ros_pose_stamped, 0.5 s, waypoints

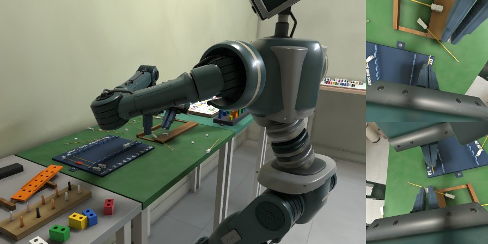R 402 108 74, -19 66 -73, 96 26 -1, 8. L 405 195 69, 0 0 -100, -97 -26 0, 1. Base. Camera -419 870 446, 66 -69 -30, -71 -70 4
right_pose: {position: {x: 0.4016, y: 0.1083, z: 0.0736}, orientation: {x: -0.566, y: -0.737, z: -0.219, w: 0.296}}
right_gripper: {position: 0.0084}
left_pose: {position: {x: 0.4047, y: 0.1952, z: 0.0689}, orientation: {x: 0.793, y: -0.609, z: -0.001, w: 0.000}}
left_gripper: {position: 0.0010}
base: {forward: 0.0000, left: 0.0000, turn_left: 0.000}

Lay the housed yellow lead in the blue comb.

right_pose: {position: {x: 0.3980, y: 0.1347, z: 0.0730}, orientation: {x: -0.561, y: -0.728, z: -0.237, w: 0.313}}
right_gripper: {position: 0.0000}
left_pose: {position: {x: 0.4050, y: 0.1946, z: 0.0689}, orientation: {x: 0.792, y: -0.610, z: -0.001, w: 0.000}}
left_gripper: {position: 0.0000}
base: {forward: -0.0001, left: -0.0002, turn_left: 0.000}
